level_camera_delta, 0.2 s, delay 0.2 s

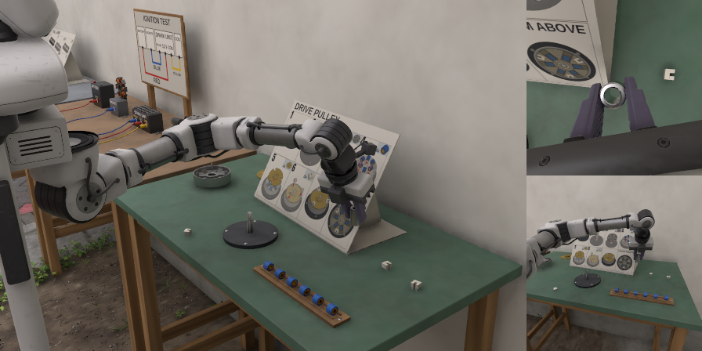R 185 564 1179, 28 90 33, 76 0 -65, 23. Base. Camera 676, -1 37 93, 100 4 0

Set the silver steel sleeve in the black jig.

R402501526499507501491 B500500500
